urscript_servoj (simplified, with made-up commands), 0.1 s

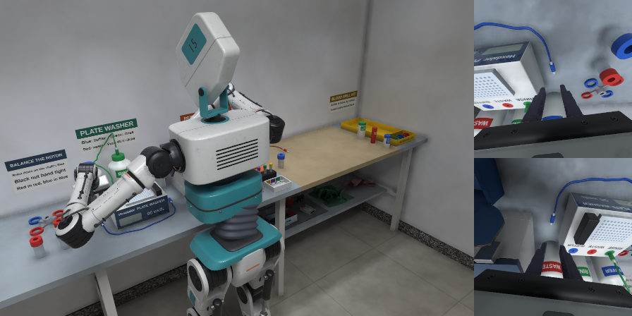R joints 109 0 -115 108 -114 68 -60, 458 58 153, 54 7 -84, 3 99 10, 34. L joints -7 62 7 121 56 -70 23, 467 390 113, 54 -9 -84, 4 100 -8, 38. Torso joints 393. Base. Camera -916 566 857, 76 -50 -41, -57 -82 -4
right: servoj([1.8985, 0.0073, -2.0068, 1.8881, -1.9955, 1.1862, -1.0517])
right: rq_move(187)
left: servoj([-0.1307, 1.0828, 0.1223, 2.1033, 0.9846, -1.2296, 0.4091])
left: rq_move(179)
set_torso([0.393])
set_base([0.000, 0.000, 0.0000])

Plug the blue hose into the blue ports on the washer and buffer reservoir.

right: servoj([1.8460, -0.0041, -2.0629, 1.8643, -2.0665, 1.1472, -1.0642])
right: rq_move(163)
left: servoj([-0.1407, 1.0596, 0.0811, 2.0761, 0.9364, -1.1813, 0.3766])
left: rq_move(167)
set_base([0.000, 0.000, 0.0002])
